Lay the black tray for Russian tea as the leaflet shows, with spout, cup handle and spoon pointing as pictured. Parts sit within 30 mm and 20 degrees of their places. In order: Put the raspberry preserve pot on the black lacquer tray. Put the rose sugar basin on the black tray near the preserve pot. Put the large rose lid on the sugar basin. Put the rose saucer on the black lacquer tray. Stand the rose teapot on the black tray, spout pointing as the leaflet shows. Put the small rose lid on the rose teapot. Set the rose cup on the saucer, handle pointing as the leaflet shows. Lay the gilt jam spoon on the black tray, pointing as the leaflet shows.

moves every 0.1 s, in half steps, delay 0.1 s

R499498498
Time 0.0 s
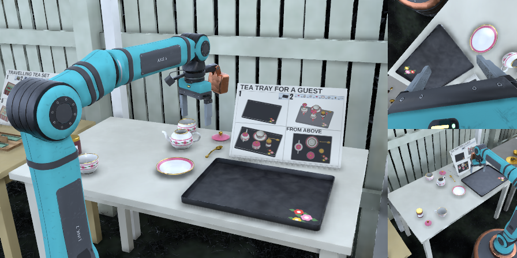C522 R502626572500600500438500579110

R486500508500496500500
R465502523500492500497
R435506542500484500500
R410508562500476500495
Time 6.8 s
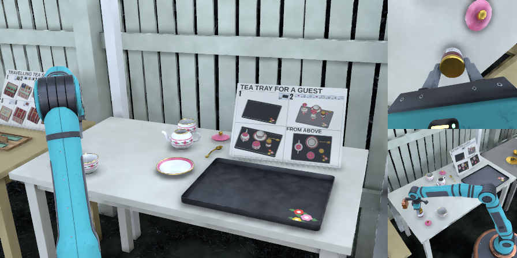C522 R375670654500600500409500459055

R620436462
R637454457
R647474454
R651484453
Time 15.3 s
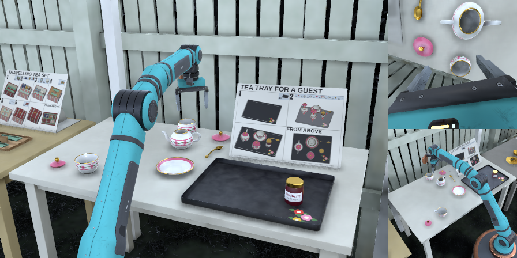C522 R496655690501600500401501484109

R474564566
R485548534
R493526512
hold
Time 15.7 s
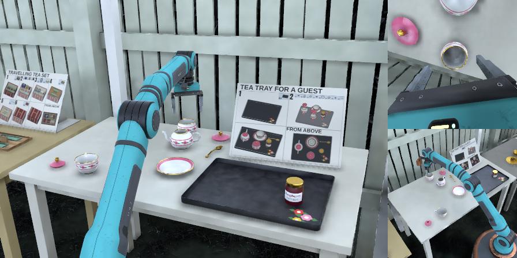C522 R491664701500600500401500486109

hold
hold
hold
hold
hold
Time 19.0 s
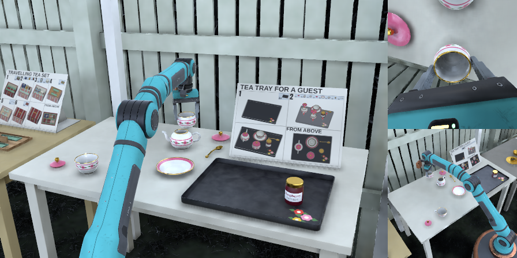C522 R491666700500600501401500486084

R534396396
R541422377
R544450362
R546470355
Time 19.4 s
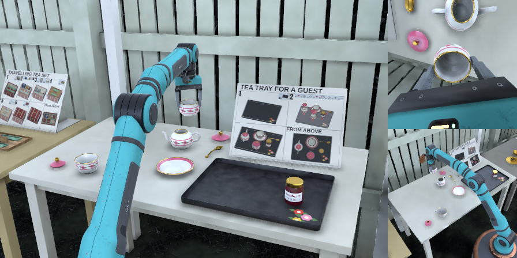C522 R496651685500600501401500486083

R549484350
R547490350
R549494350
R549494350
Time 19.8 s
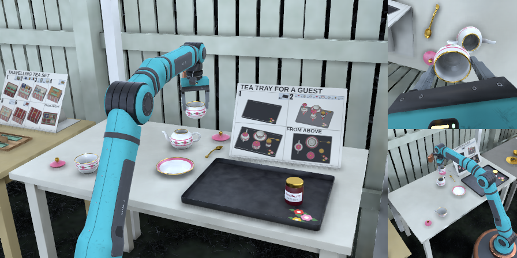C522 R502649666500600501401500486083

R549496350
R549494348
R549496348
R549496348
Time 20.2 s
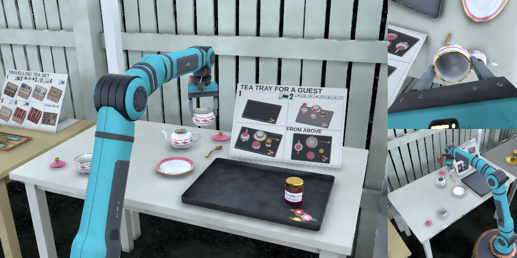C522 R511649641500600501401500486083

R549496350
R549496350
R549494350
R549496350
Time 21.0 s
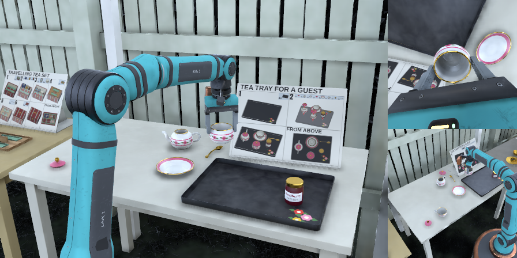C522 R526649596500600501401500486083

R549496350
R549498350
R549502350
R548514352
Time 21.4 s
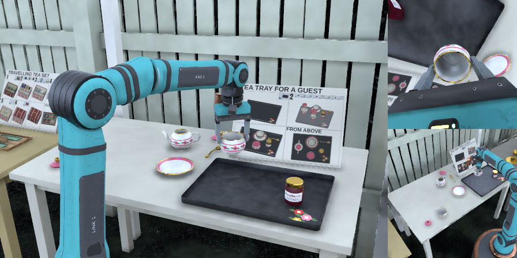C522 R533649573500600501401500486083

R546534359
R542556368498500499500
R538584389
R530606410
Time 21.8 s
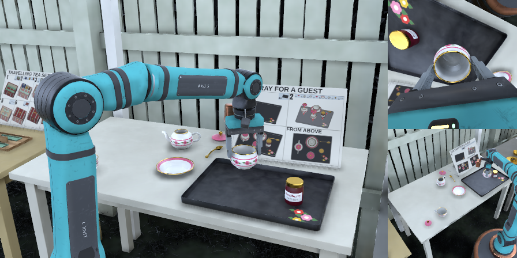C522 R540655552500600501401500486083

R520616440
R512612463
R505590482
R502564491
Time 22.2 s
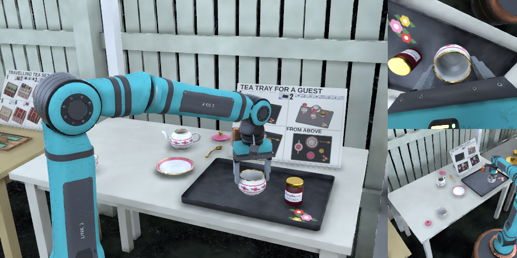C522 R544672542500600500401500486083

R499538496
R499518498500500500526
hold
hold
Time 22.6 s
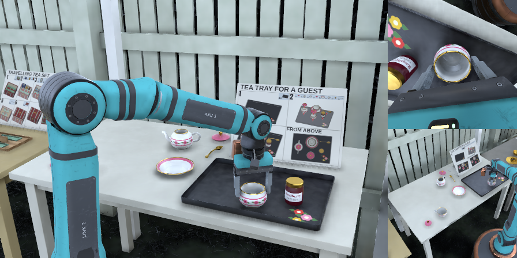C522 R544679542500600500401500486108

hold
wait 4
R496498501
hold
hold
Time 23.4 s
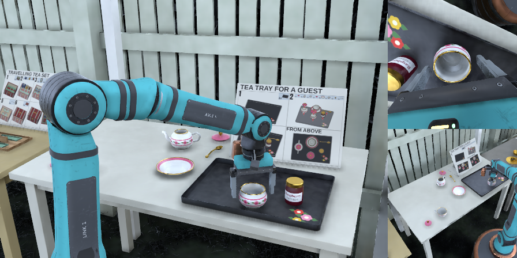C522 R544679542500600500401500486109

R498498501
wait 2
R498472499
R498444501
R492408509500502500500
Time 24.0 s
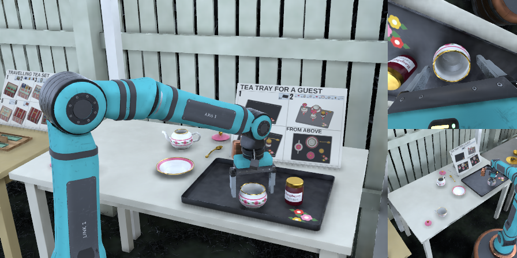C522 R544676542500600500401500486109

R482390522500504500493
R459402550500508500500
R434426578500510500496
R415456600500514500500
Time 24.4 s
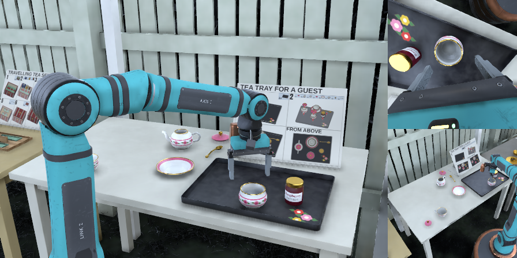C522 R539662548500600500401500489098

R406476613500514500495
R402488619500514500500
R402494621502514499495
R403498623502514501500
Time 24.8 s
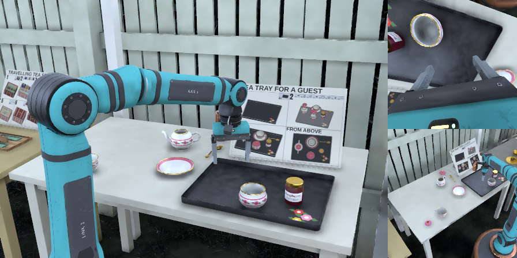C522 R525659566501600499400501496088

R407498624502514501495
R412500626501514502500
R420500632501514502495
R430500638501514502500
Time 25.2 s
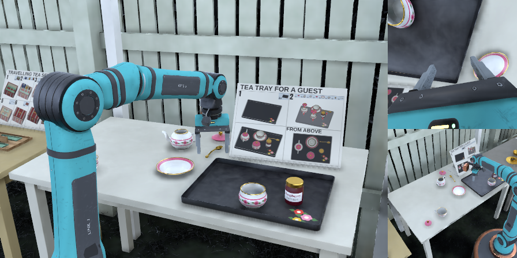C522 R512659585500600499400500504078

R442500642502514499496
R456500647502514499500
R467498650502514499495
R482498651502514501500
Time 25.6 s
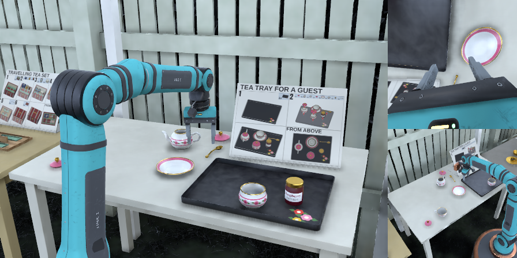C522 R504659607501600500401501511069

R498498653502514501495
R513500650502514501500
R527500648500514500495
R539500645500514500500
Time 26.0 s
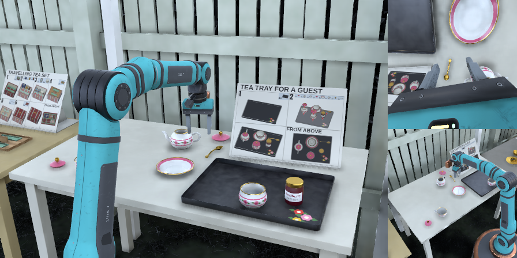C522 R505659630500600500402500518059

R549498644500514500495
R556498640502516499500
R560500639502514499495
R562506638502514499500
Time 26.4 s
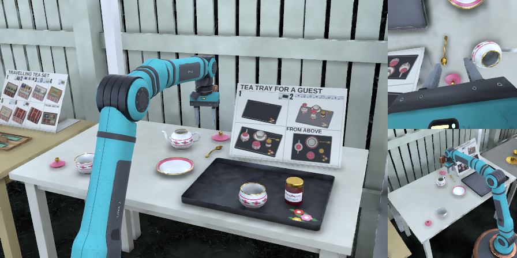C522 R513659652500600500403500526049

R561514636502514499500
R560530632502514499500
R555546621502514499500
R542560592500512500500
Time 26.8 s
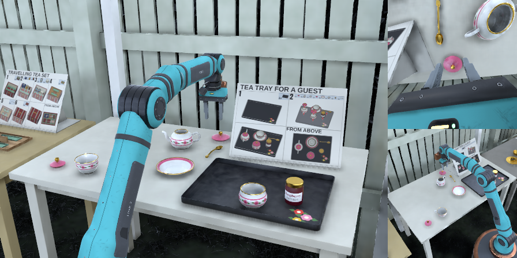C522 R522662673500600500406500533049

R528564560500510500500
R515548529
hold
hold
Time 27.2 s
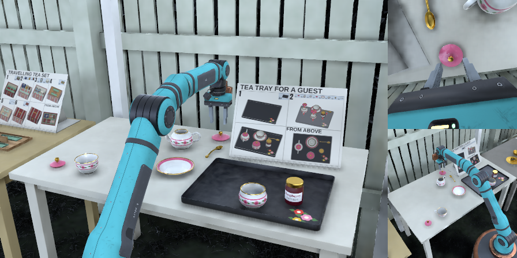C522 R525671681500600499407500537049

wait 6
R501496498
R501494496
hold
hold
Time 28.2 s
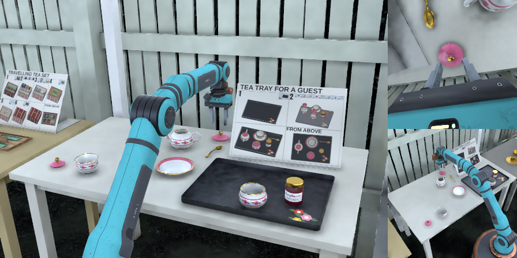C522 R526671681500600500407500537049

hold
hold
R506514500
R511532503
R511544503
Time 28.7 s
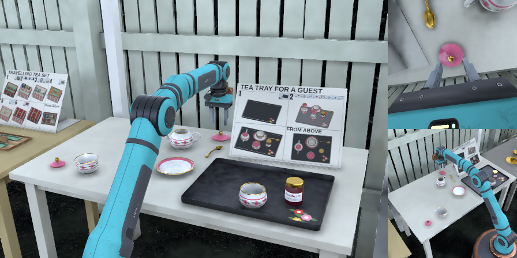C522 R526673681500600500407500537049

R506542500
R502528499
hold
hold
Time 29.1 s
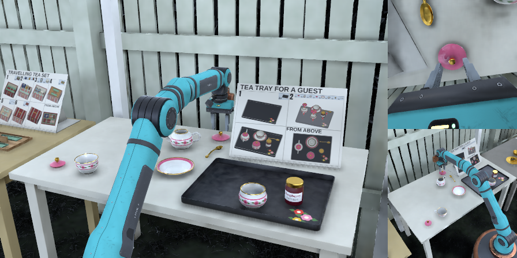C522 R527678681500600500407500537049

R499500498502500499460
hold
hold
hold
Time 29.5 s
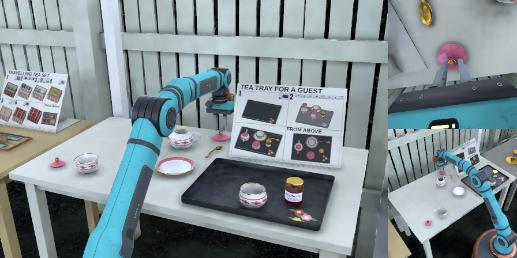C522 R527679681500600500407500537009

hold
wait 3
R499496496500500500529
hold
hold
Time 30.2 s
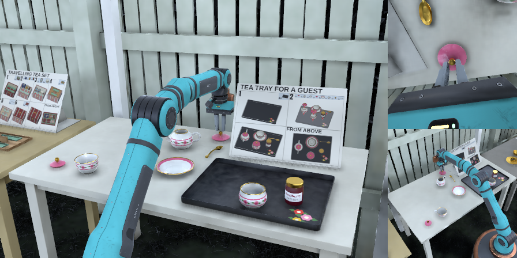C522 R527679681500600500407500537038

hold
R501500498
R501510496
R501518496
R501522496
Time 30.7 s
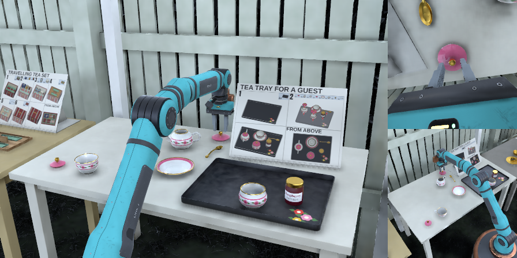C522 R527680681500600500407500537038

R499516498
R499510498
hold
hold
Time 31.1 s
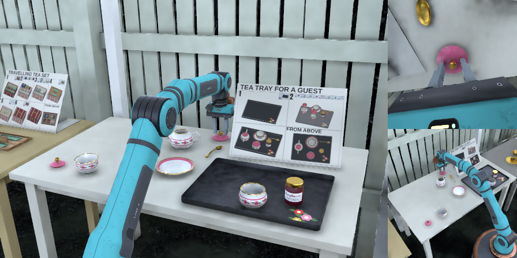C522 R527683681500600500407500537038

R499496498500500500471
hold
hold
hold
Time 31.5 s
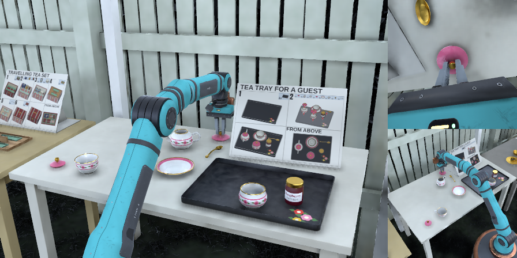C522 R527683681500600500407500537015

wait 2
R501470496500500500504
R501438496
R501396496
R498366494
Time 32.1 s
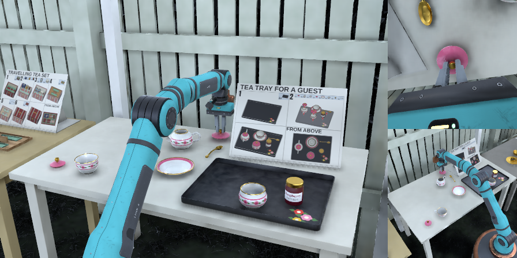C522 R527676681500600500407500537015

R497350488
R495344483
R493344471
R491346461
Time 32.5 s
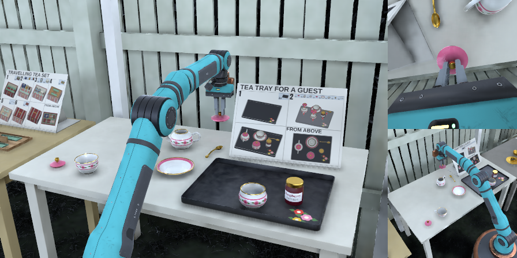C522 R527654679500600500407500537015

R488350445
R483358430
R479374408
R475396387
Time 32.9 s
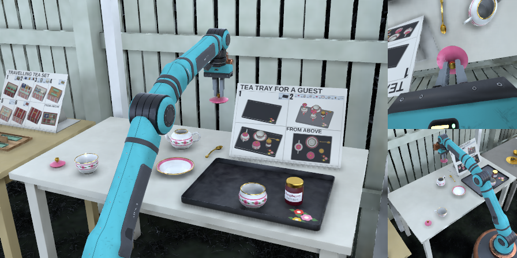C522 R525632670500600500407500537015

R471426369
R467452355
R469474346
R472486343
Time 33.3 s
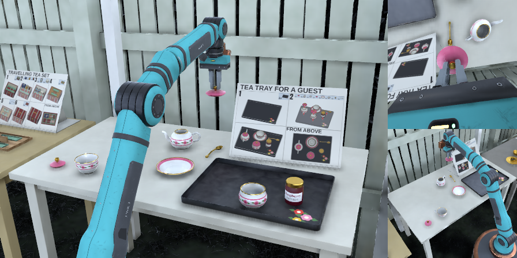C522 R520623650500600500407500537015

R477492340
R482496341
R490496340
R496496340
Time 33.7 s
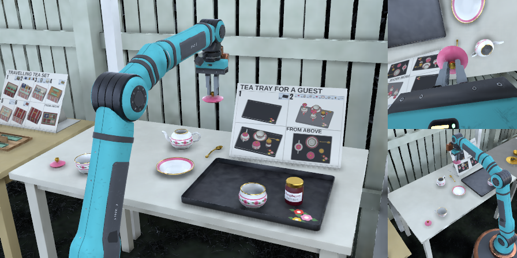C522 R517623626500600500407500537015

R505496340
R513498340
R522498341
R530498343
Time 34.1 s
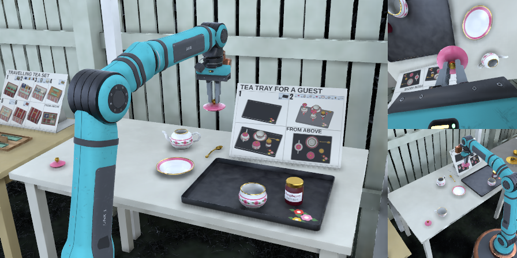C522 R519623602500600500407500537015

R540496346
R549496348
R556496352
R563498354
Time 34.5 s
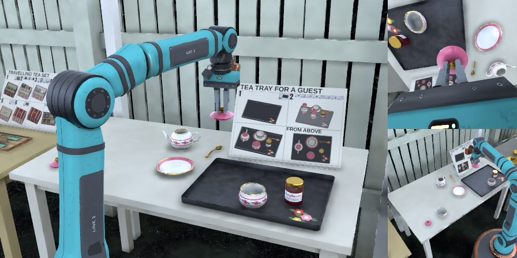C522 R526623579500600501407500537015

R565506355
R567518359
R564540366
R560564378
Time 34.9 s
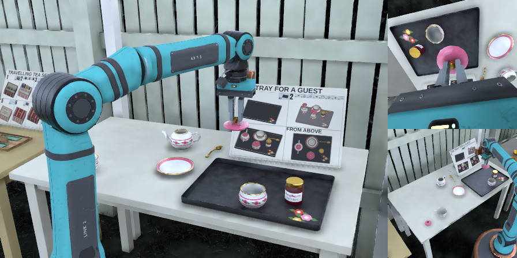C522 R535626558500600501407500537015

R550592395
R540616417
R528634441
R518640463
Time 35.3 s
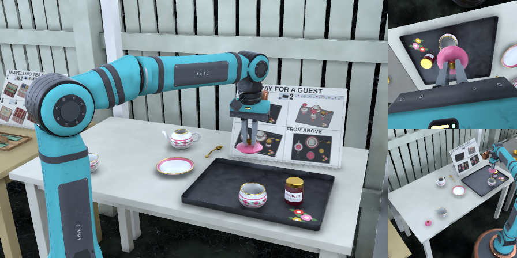C522 R542639545500600500407500537015

R508626479
R501600489
R499564496
hold
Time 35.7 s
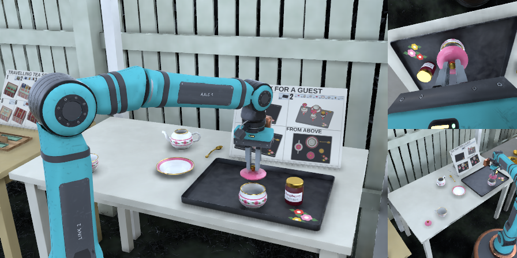C522 R544659541500600500407500537015

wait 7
R498498501
hold
hold
R498514501
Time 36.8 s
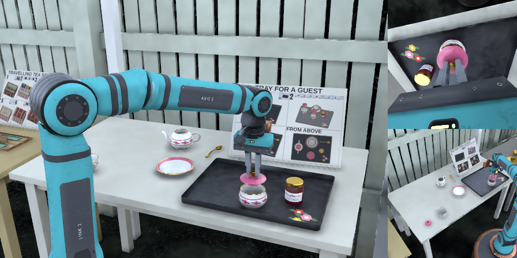C522 R544661542500600500407500537015

R498528501
R498540501
R498540499
R498534499
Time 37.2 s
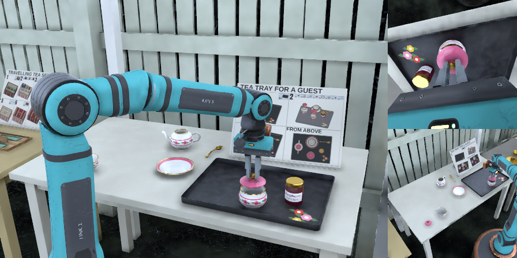C522 R544665542500600500407500537015

R498528499
hold
R500508500500500500520
hold
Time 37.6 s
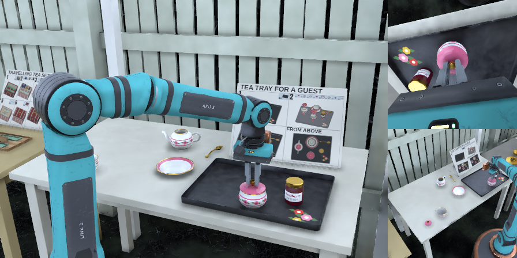C522 R544669542500600500407500537015

hold
hold
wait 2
R494474502501498496500
R486452508502496491500
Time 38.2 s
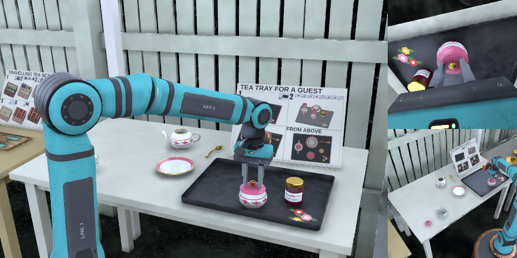C522 R544670542500600500407500537035

R462434528503490482500
R435432549503486476497
R410444569504484470500
R394460579503484468500
